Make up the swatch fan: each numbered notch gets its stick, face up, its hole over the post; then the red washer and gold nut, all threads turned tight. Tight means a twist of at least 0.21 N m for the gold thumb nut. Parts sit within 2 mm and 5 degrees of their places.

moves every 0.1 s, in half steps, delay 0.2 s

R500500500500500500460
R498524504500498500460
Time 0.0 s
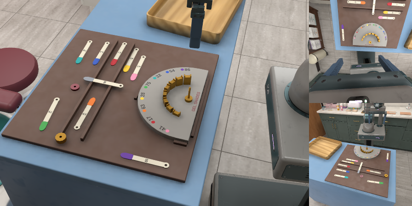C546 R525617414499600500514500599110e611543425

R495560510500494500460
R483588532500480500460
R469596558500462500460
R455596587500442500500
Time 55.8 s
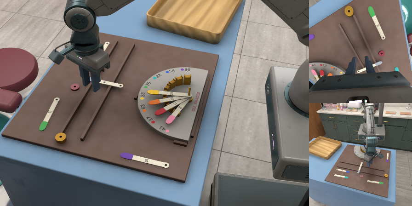C546 R457675431499600501417498556026e537580432

R425538496500464503500
R455554498500478503500
R480550499
R493532498
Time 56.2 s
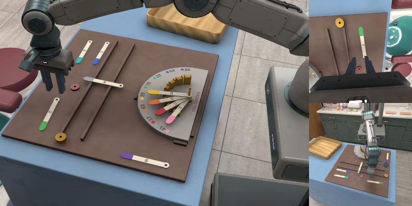C546 R435679430498600501403498523026e523606433

R499514499
hold
hold
hold
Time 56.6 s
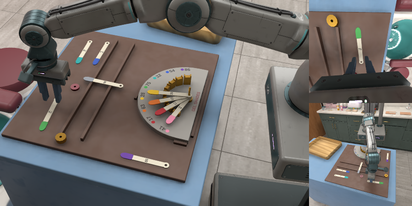C546 R432686430497600501402497519026e521613432

hold
R499506499500498500500
R500512497
R499518493
R498518491501500501500
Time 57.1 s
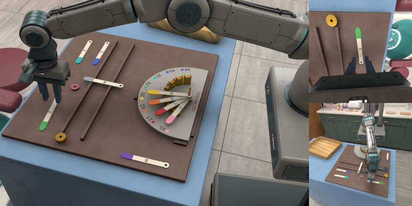C546 R432687430496600501402496518026e521613432

R497520494
R499516499
R500512500
R500508500
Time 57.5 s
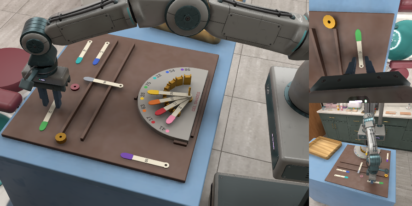C546 R432690428496600501402496518026e520615431

hold
hold
hold
R500500500500500500474
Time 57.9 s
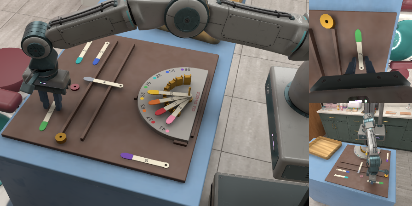C546 R432692428496600501402496518026e520616431

hold
hold
hold
hold
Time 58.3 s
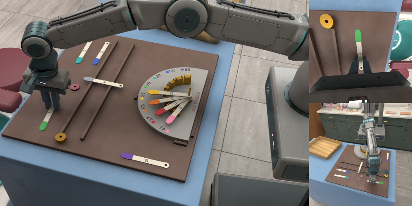C546 R432692428496600501402496518013e520616431

hold
R500490503
R500476503
R500448500
R501426499
R511420500500506500500
R525434504500516500500
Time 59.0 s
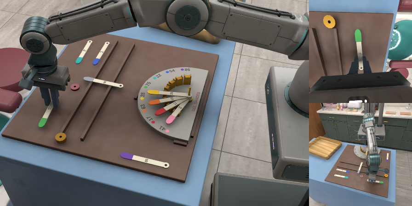C546 R432688428496600501402496518013e521614431

R555462506500534500500
R582484509499550499500
R610494513499566499500
R630496517500578497500
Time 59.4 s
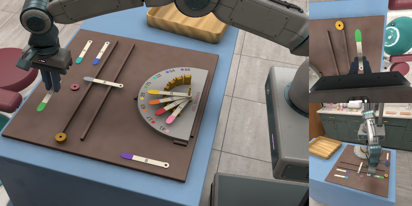C546 R437675429496600502405495530013e526600432

R642498516499586496500
R645500516499588496500
R644500517497588497500
R644500517499588499500
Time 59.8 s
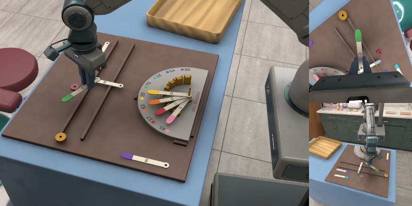C546 R462674432497600502433496574013e541575431

R645498516499588499500
R642498516497586497500
R630500514497580497500
R614500514499572499500
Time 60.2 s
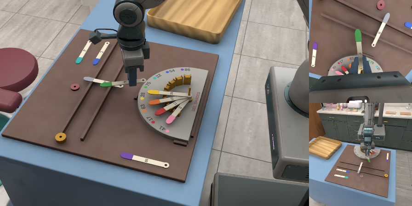C546 R492674436499600502490498599013e559560428

R585502509500552497500
R552506506499532499500
R521510502499514499500
R507508502
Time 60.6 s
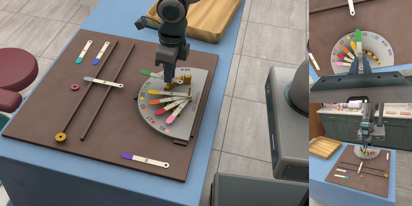C546 R515674439499600500539500592013e574552426

R501504499501500499500
R500502500
hold
hold
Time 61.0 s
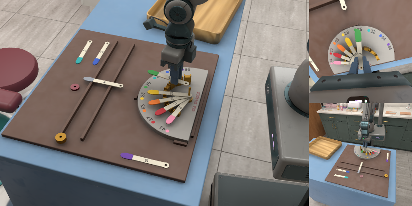C546 R518676439500600500545500589013e574551426

R500500500
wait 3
R501500499
R504500499
R507500496
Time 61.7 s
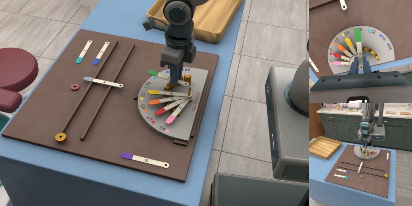C546 R518676439500600500545500589013e574552426

R509502495
R510502493
R510502496
R507500496499502501500
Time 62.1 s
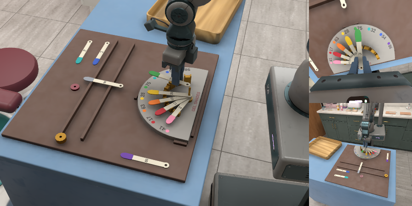C546 R519676438500600500545500589013e575551426

hold
R501502499500500500500
R501506501
R501508501
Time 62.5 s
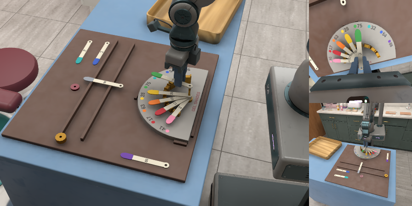C546 R521676437500600500546500589013e576551426

R500508500
R500510500
R500510500
R500512500
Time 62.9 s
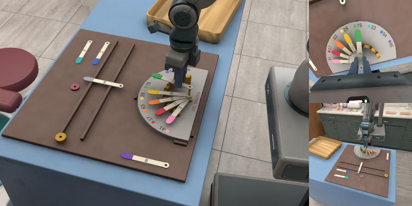C546 R521678438500600500545500589013e575551426

R500512500
R500512500
R500512500
R500512500
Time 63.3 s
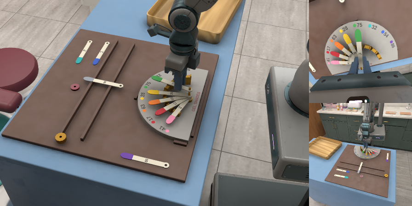C546 R521680437500600500545500589013e573552426

R500510500
R500510500
R500508500
R500506500
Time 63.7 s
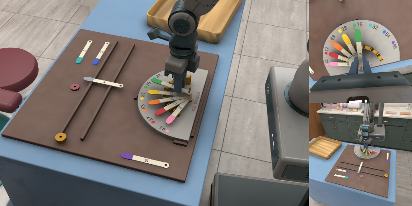C546 R521682437500600500545500589013e571553426

R500506500
hold
hold
R500500500500500500513
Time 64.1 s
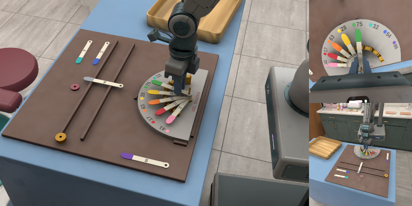C546 R521684437500600500545500589013e569554426

hold
hold
hold
hold
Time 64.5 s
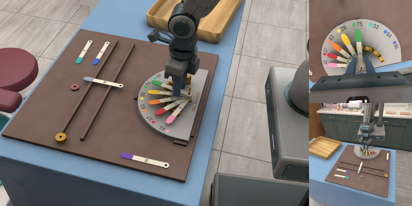C546 R521684437500600500545500589026e569554426

hold
R500488500
R500476500
R499460501
R496454504500498500500
R484466515500488500500
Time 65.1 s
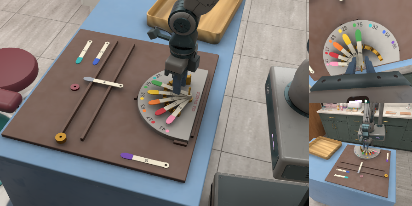C546 R521681437500600500545500589026e571553426

R465484530500474500500
R436498551500456500500
R411500571500438500500e436532531
R396502585500426500500
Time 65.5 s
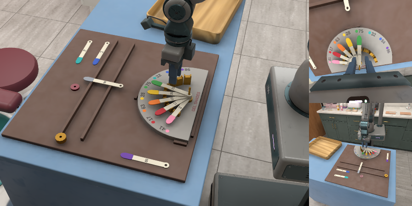C546 R516675442500600500534500594026e574551427

R390502590500422500500
R387502593500420500500
R387500593501420501500
R386502592501420501500
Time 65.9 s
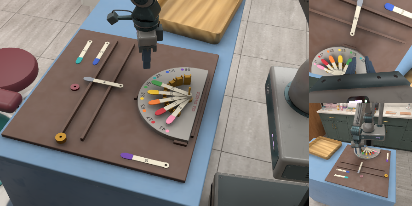C546 R494675459500600500482500598026e560560436

R386502592501420501500
R386502592500420503500
R387502590500422503500
R399506582501430504500
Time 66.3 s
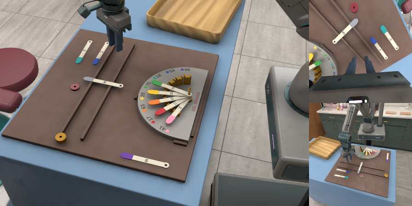C546 R471675478500600501431499573026e546575451

R412514570501438504500
R437534550500454503500
R459554532501470501500
R478554515501486501500
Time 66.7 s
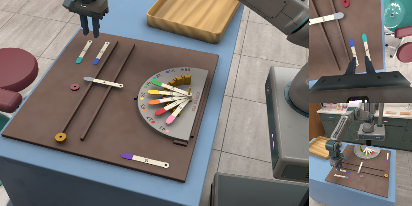C546 R451676494498600500406498533026e534598463

R490536501
R499516499
hold
hold
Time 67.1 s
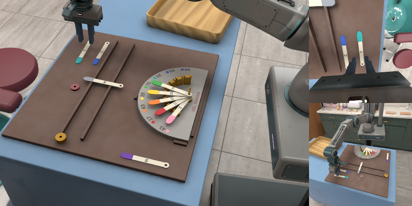C546 R447686497498600500403498524026e530613466

R499500499
hold
hold
hold
R500504500
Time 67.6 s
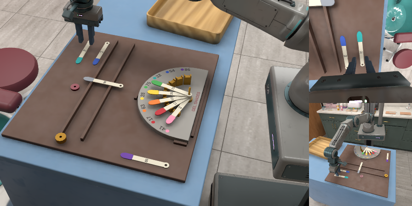C546 R447686497497600501403497524026e530613466

R499508499
R495514494500498500500
R493516490
R493518490501498501500
R496516493
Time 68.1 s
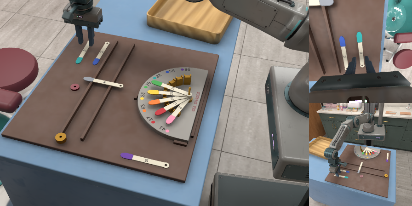C546 R447688496497600501403497524026e529614466

R497514497
R499512499
R500508500
R500506500
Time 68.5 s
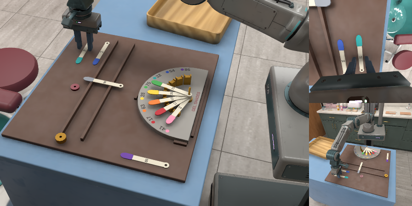C546 R446691494497600501403497523026e528616465

hold
hold
hold
R501500499499500501474
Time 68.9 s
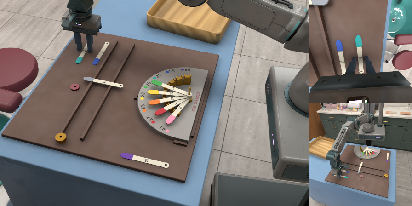C546 R445692495497600501403497523026e528616465

hold
hold
hold
hold
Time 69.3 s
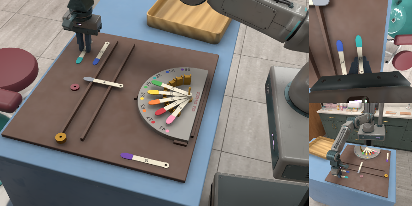C546 R446692494496600501403496523013e529616465

hold
R499490501
R499476501
R500448500
R501424499500502500500
R510420493500508500500
R522434485501518499500
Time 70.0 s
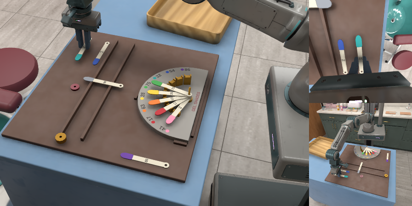C546 R445688494496600501403496523013e529614465

R547462468500540497500
R567482452499560499500
R593494436499578499500
R608496425500592497500
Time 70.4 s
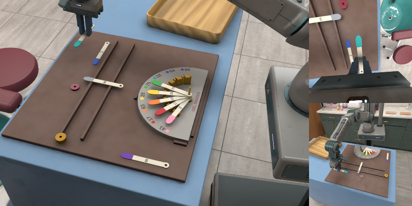C546 R450674491497600501407496537013e533599462

R618500418500600497500
R619500417499602496500e560410420
R621500419497602497500e560422420
R619498417497602497500
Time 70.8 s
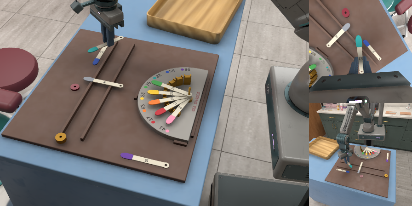C546 R471674477498600503446497584013e546575451

R619498417499602499500
R618500418499602499500
R609500424499594499500
R595500432499584499500
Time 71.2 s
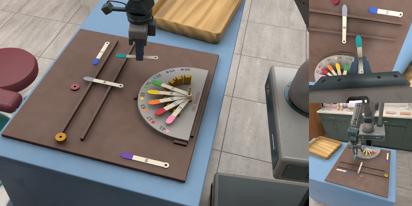C546 R495674460499600501516499599013e559560435

R569502450499562499500
R542506469499538499500
R520508487500518500500
R507508496
